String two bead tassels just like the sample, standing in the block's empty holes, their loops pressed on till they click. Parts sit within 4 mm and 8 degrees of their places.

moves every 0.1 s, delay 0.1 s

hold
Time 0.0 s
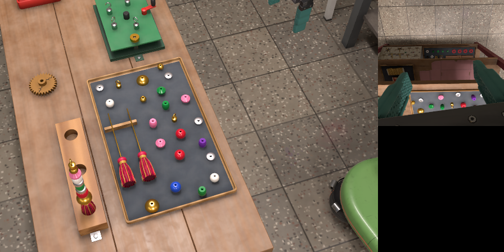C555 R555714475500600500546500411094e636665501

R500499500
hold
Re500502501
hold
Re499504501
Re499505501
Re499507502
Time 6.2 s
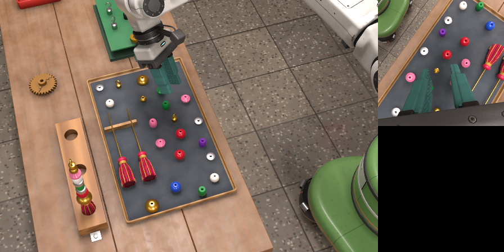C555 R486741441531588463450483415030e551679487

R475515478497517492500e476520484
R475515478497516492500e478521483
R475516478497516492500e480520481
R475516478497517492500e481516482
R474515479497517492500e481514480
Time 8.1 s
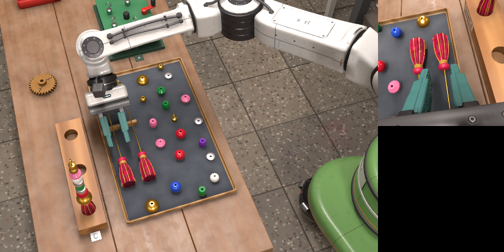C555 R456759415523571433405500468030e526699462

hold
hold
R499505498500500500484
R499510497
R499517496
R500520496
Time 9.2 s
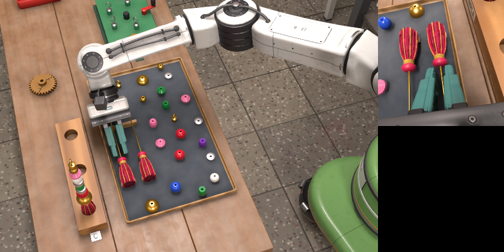C555 R456769414523570433405500468014e525705458

R500500501
hold
R500500500
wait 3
R500493500
R500485500501499501500
R499478501501498502500
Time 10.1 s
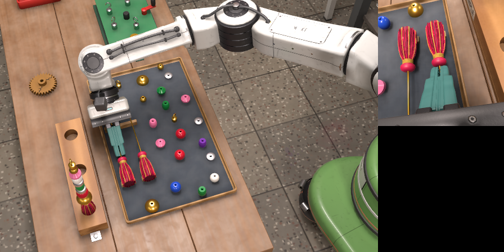C555 R456769414522570433405500469002e525704459

R498477502502496504500
R497480503504493508500
R496485503506491512500
R495487504507490514500e502481507
R495488505507489514500
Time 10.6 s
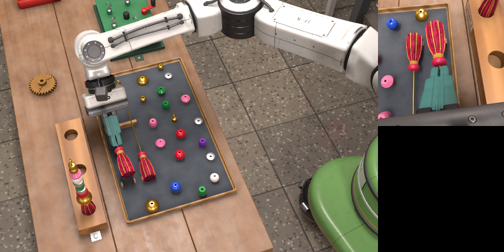C555 R454759415520577439409491459002e526697462

R494488505507489514500
R494488504507489513500
R494488505507489513500
R493488505506489514500
R493489505506489514500
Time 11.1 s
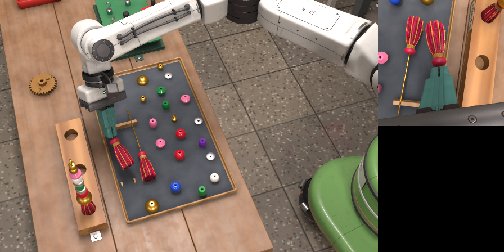C555 R451752418509588453424476440002e528689466

R493489504507489514500
R493490504507489514500
R492490504507490513500e505488505
R491490504507490513500e506488505
R491492504507489514500e506491506
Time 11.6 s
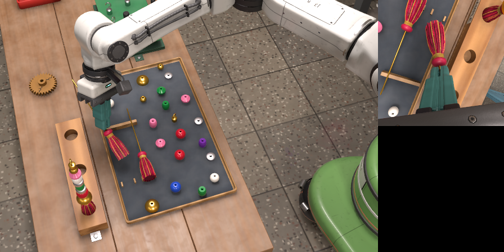C555 R447747420494594465445468423002e531683469

R491493504507489514500
R490493504507489514500
R490493504507489514500
R489494504507489513500
R489495503507489513500
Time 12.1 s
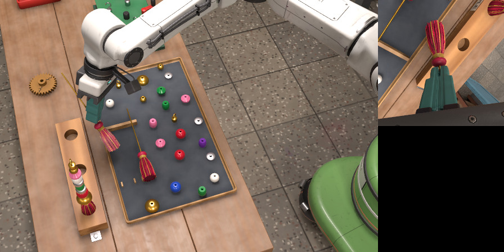C555 R442743422476594474471468410002e534680472

R488496503506489514500
R488497504506490514500
R487497504507490514500e505500505
R487498502507489514500e504500504
R487499502507489514500
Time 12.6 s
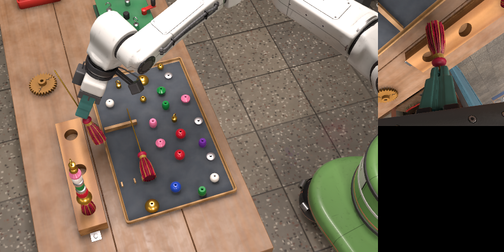C555 R435741424458588479497476403002e537681475

R487500502507489514500
R486500503507489514500
R485501503506489514500
R486501503506490513500
R489501502505492511500
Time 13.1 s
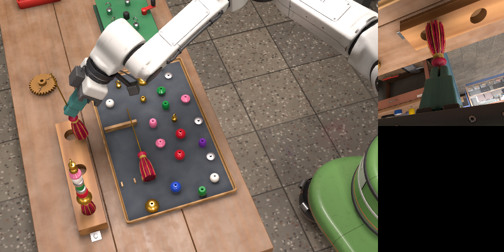C555 R428741425440578479522491403002e538685477

R491501501504494508500
R495501501502497505500
R499500500501499502500
hold
hold
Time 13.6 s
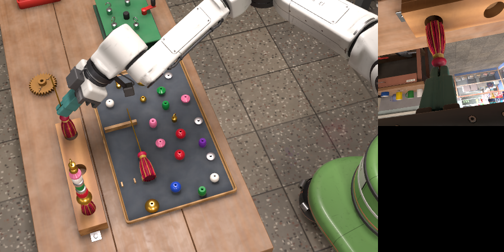C555 R424742426433571478531500405002e539690478

hold
R500502500
R501504500
R501505500
R500505501
R500505501
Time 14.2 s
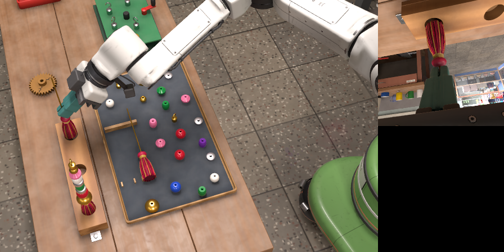C555 R424743426433571478531500405002e539691478

R500505500
R500505500
R500505500e498500499
R500505500
R500504500
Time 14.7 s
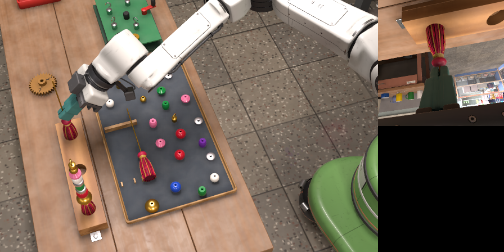C555 R424746426433571478531500405002e539692478

R501505500
R501505500
R500505500
R500504500
R500502500
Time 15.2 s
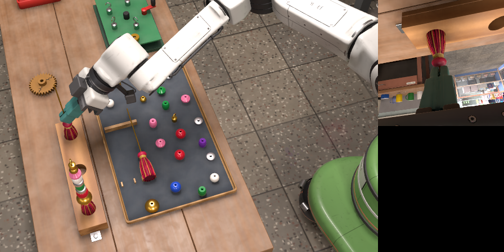C555 R424749426433571478531500405002e539694477

hold
hold
R500501500500500500514
hold
hold
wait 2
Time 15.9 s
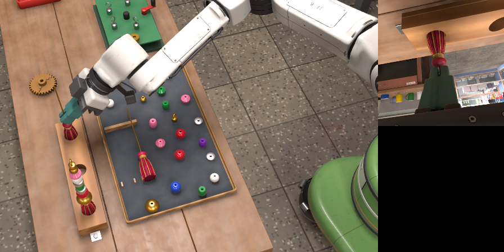C555 R424750426433571478531500405008e539695477

hold
R504499501
R511498503
R519498506500500499514
R526499506499501498500
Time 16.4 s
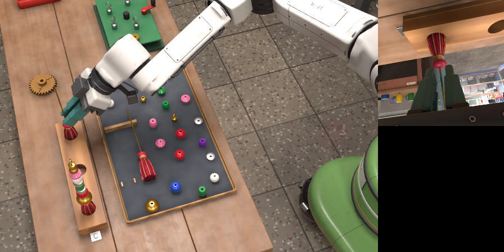C555 R426749426433571478531500405016e541695479

R526500504497504495500e514494512
R519502502495508490500
R512503500494510487500
R510504500493511486500
R511503499493511486500
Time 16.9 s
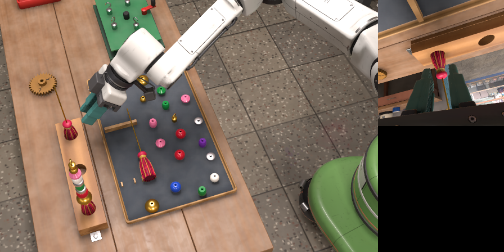C555 R437750428442579480518489402030e545690483

R511504498493511486500
R511504498493511486500
R511504498493511486500
R511504498493511486500
R511505497493511486500
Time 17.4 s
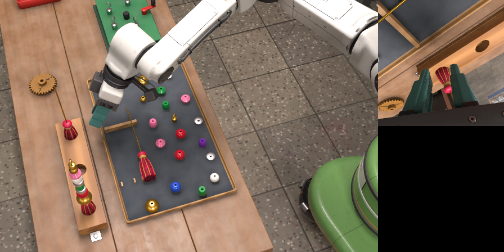C555 R443752428458588479496475403030e542688481

R511504498493511486500
R511504497493510486500
R511504497493511486500
R511504497493511486500
R511503497493511486500e493496494
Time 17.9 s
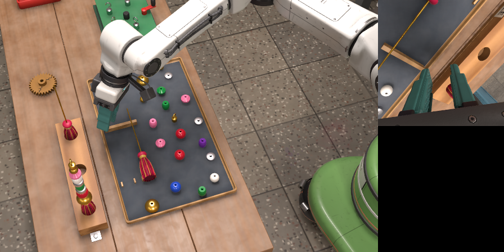C555 R449755426479594473466467412030e539689477

R510503497493511486500e493497494
R510503497493511486500e494501495
R511504497493511486500
R511502497493511486500
R511502496493511486500
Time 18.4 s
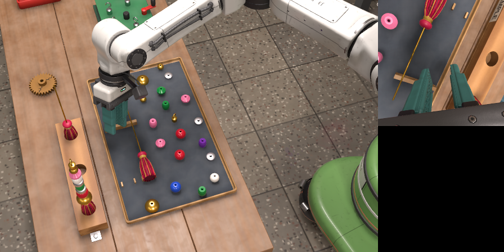C555 R454757425495593465443468424030e537689475

R511503496493510486500
R510503496493510486500
R510502496493511486500
R510502496493511486500
R510502497493511487500
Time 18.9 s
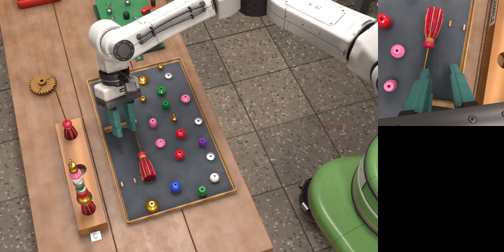C555 R460758422512586451421478443030e535694473

R510502497493511487500e500505500
R510502497493511486500
R510501496493511486500
R508501496494510488500
R506501498495508490500
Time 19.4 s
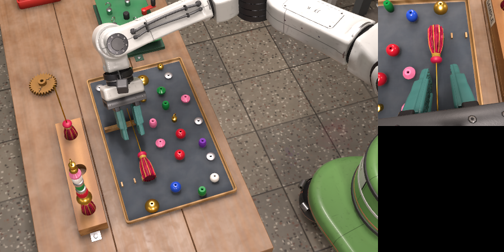C555 R465760420520576438408492461030e535697474

R504501498497505494500
R502500499498502497500
hold
hold
hold
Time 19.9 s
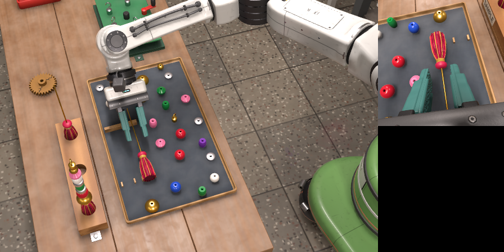C555 R467760420522570432405500469030e536699474

R501504499501500500484
R502509497
R502515495
R502518495
R502516497
